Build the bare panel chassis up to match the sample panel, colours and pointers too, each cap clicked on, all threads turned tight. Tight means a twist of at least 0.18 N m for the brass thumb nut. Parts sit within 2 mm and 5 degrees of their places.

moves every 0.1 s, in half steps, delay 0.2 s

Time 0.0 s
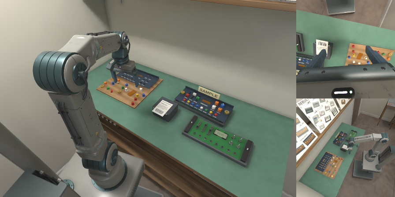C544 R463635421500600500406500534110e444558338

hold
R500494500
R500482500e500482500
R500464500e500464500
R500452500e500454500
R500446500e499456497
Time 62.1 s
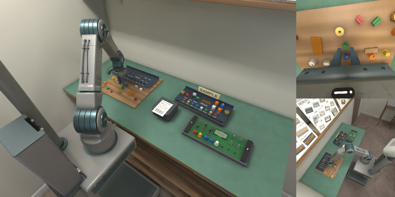C544 R439696495500600500419500559023e435573437

R501522498
hold
hold
R500500500500500500477
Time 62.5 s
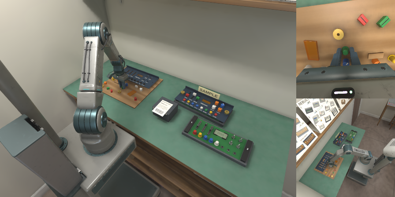C544 R439702495500600500419500559023e435576440

hold
hold
hold
hold
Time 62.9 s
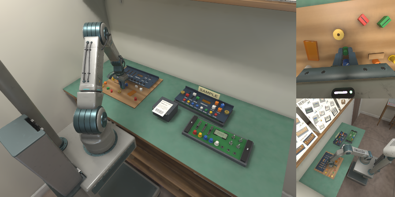C544 R439702495500600500419500559015e435576440

hold
R500478500
R503456499
R508428493e512456461
R519414483
R549430457
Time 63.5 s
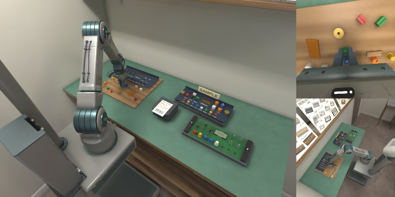C544 R439696495500600500419500559015e436571435

R577460430
R593484415
R596494413
R595500414
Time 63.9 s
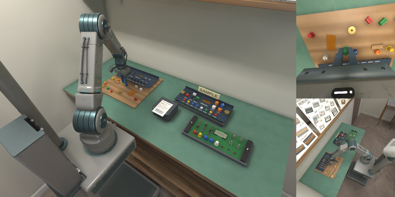C544 R451684484500600500419500559015e443561423

R595500414
R596500413
R594500412
R594500412
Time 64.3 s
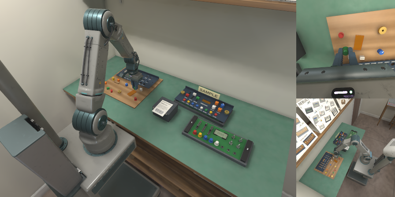C544 R471684466500600500419500559015e453556413

R596500413500500500500
R596500413
R596500413
R595500414
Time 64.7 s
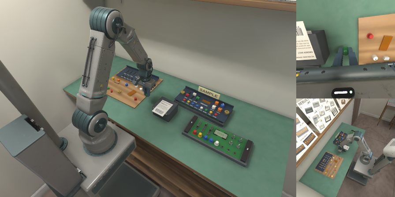C544 R491684447500600500419500559015e463554404

R595500414
R596500413
R596500413500500500500
R594500412
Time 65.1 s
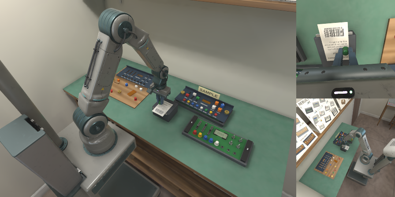C544 R511684429500600500419500559015e473555394

R594500414
R595500414
R596500413
R596500413
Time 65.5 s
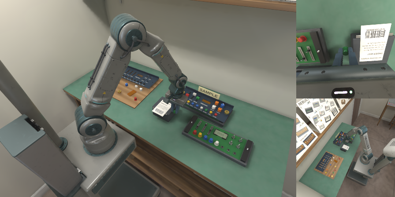C544 R531684410500600500419500559015e483558385

R596500413
R595500414
R595502414
R596502413
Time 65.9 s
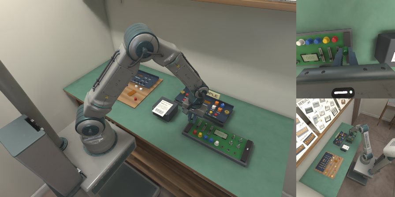C544 R552684391500600500419500559015e493564376

R594502414
R586504421
R574512431
R551522453
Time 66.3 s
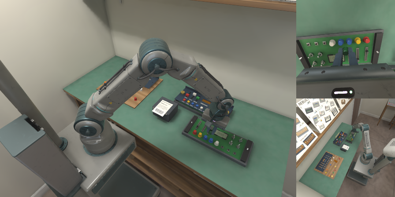C544 R572684373499600500419500559015e504574367

R527528475
R510518494
hold
hold
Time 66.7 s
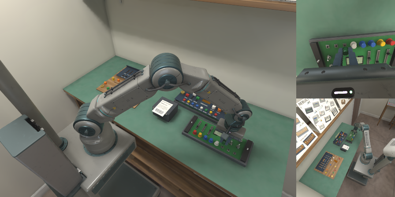C544 R581689364500600500419500559015e509581363

hold
hold
R499512502
R500522500
R500528500
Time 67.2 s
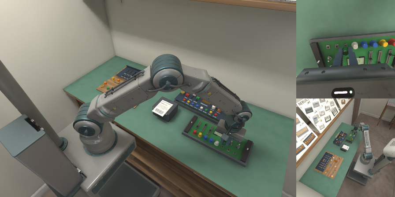C544 R581689364500600500419500559015e509581363

R500526500
R498520499
R500514500
R500510500
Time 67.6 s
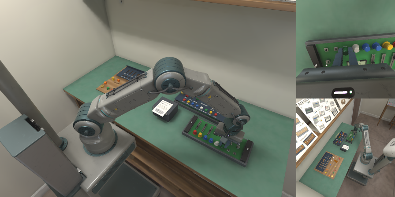C544 R581695364500600500419500559015e511584363

R500510500
R499512502
R500514500
hold
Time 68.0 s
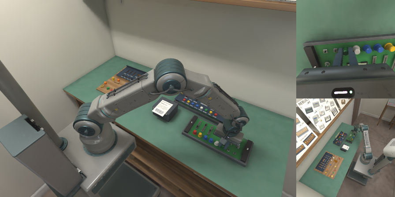C544 R581696364500600500419500559015e512585363

R500512500
R500504500
R500498500
R500496500
hold
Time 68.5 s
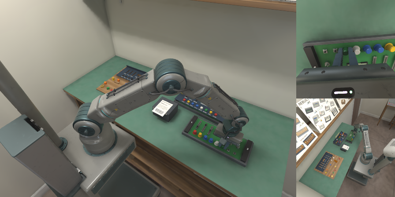C544 R581697364500600500419500559015e512585363

hold
R500498500500500500510
R500500500500500500504
hold
hold
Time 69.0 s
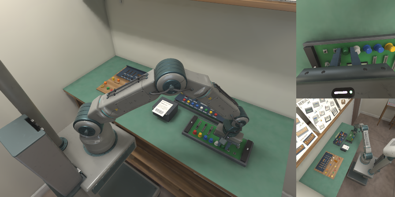C544 R581696364500600500419500559023e512584363

hold
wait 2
R499480502
R496456505
R476438522
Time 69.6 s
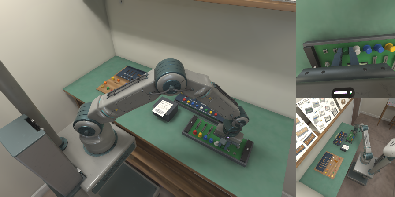C544 R581695364500600500419500559019e511584363

R453440544500500500504
R430460569
R412484584
R404498592
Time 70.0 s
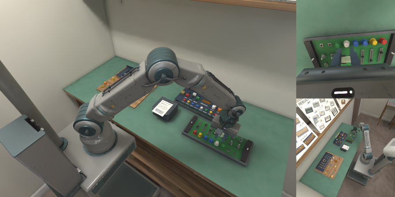C544 R572684373501600500419501559023e503572368

R404500592
R404500592
R404500592
R404498592
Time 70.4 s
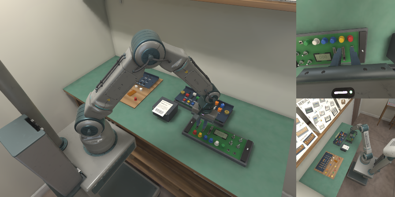C544 R552684392501600500419501559023e492563378

R404498592
R404500592
R404500592
R406500593
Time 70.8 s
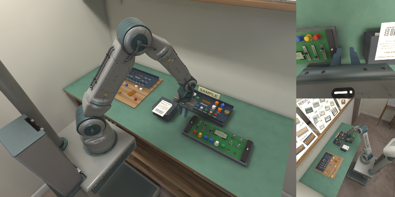C544 R532684412500600500419500559023e482558388

R404500592
R404500592
R405498590
R405500590
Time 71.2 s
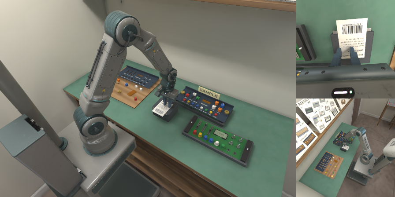C544 R512684432500600500419500559023e471555398

R406500593
R406500593
R404500592
R404500592
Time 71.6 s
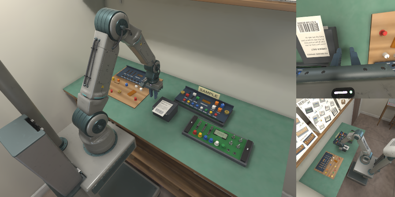C544 R491684452500600500419500559023e462556407

R406500593
R405500590
R405500590
R404500592
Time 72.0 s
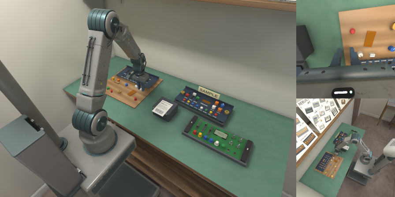C544 R471684471500600500419500559023e452559418

R406502593500500500500
R406502593
R406500593
R404500592
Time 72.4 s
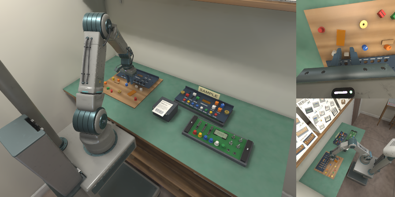C544 R451684491500600500419500559023e442565428

R404500592
R404500592
R407504589
R419520579
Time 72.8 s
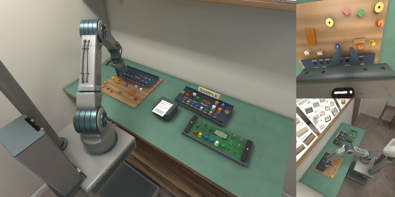C544 R431684511500600500419500559023e431575439

R434538564
R462544538
R484542515
R499524502
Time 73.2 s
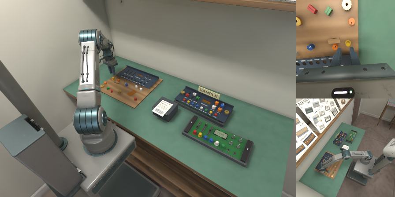C544 R416690524500600499419501559023e424589448

hold
hold
R501500498
hold
hold
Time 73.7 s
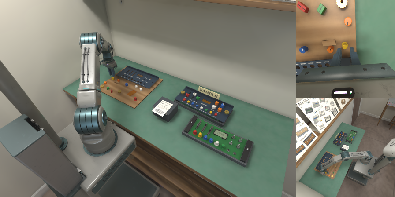C544 R416693524500600500419500559023e424591449

R503518499
R503536499
R503544499
R503536499
R501522498
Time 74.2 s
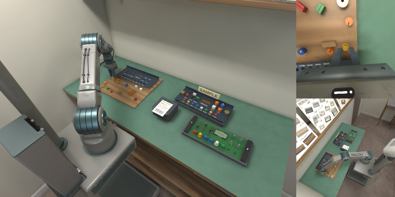C544 R417698524500600500419500559023e424594450

hold
R500500500
R500500500500500500478
hold
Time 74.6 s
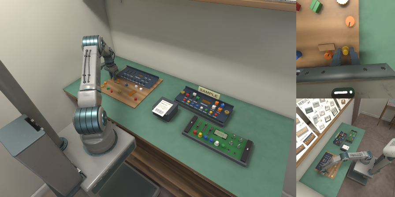C544 R417702524500600500419500559023e424596451

hold
hold
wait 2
R501478498
R503454499
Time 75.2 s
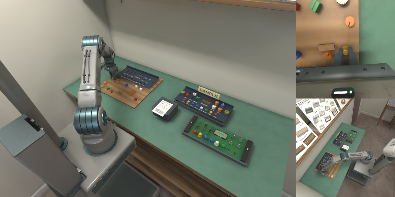C544 R417702524500600500419500559015e424596451

R508426493
R520414481
R548430454
R576460427
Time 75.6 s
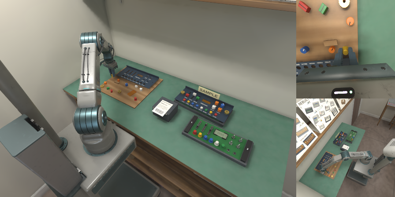C544 R418689523500600501419500559015e425587446

R592484413
R595494410
R594500409
R594500409
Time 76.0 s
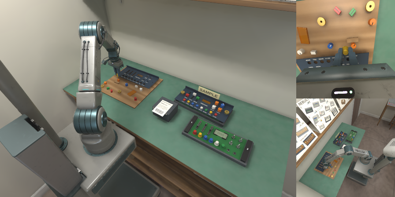C544 R436684506500600501419500559015e434572436

R595500410
R595498410
R595498410
R593498411
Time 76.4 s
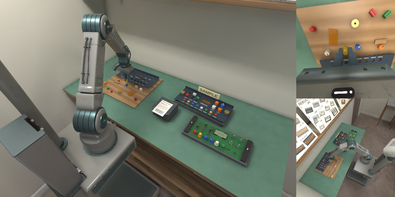C544 R456684486500600500419500559015e444563426

R593500411
R594500409
R595500410
R595500410
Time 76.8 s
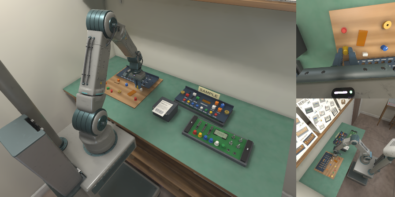C544 R476684467500600500419500559015e454558415

R594500412
R593500411
R593498411500500500500
R594500409
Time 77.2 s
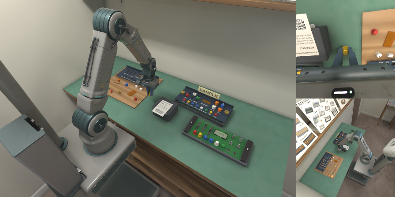C544 R496684448500600500419500559015e464556406

R595500410
R595500410
R594500412
R593500411
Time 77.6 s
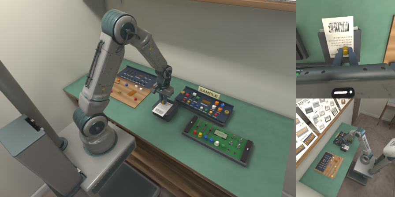C544 R516684429500600500419500559015e474556396

R594500412
R595500410
R594502409
R593500411
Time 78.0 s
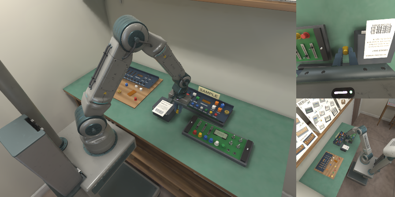C544 R536684409500600500419500559015e484559387

R594500412
R595500410
R595502410
R594500412
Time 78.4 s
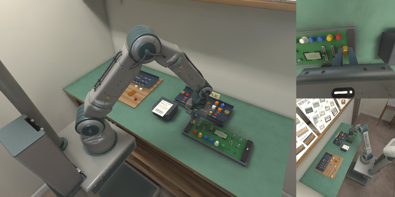C544 R556684390500600500419500559015e494565377

R594500412
R593502411501500498500
R586506416
R573512428
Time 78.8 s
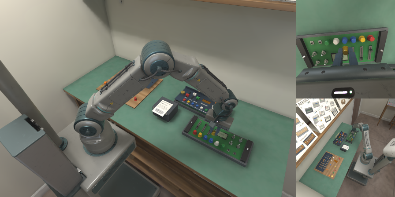C544 R576684371500600500419500559015e504574367

R551522453
R527528475
R511518492
hold
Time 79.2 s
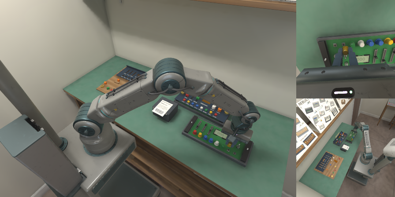C544 R587688360500600500419500559015e512585361

hold
hold
hold
R499512502
R499522502
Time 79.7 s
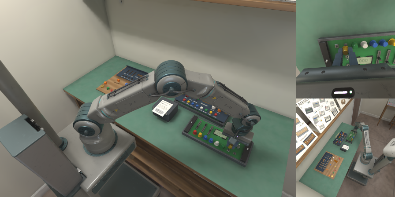C544 R587689360500600500419500559015e512585361

R500528500
R500526500
R500520500
R500514500
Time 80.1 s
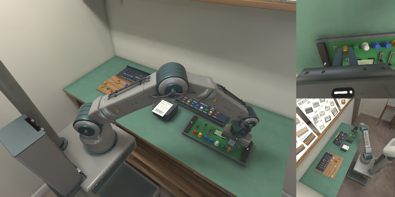C544 R587694360500600500419500559015e514588361

R500510500
R498510499
R498512499
R498514499
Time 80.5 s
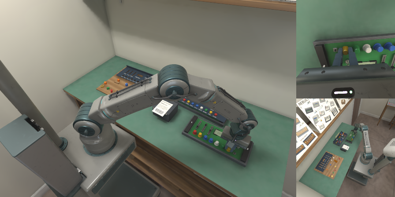C544 R587696360500600500419500559015e514589361

hold
R498512499
R498504499
R498496499
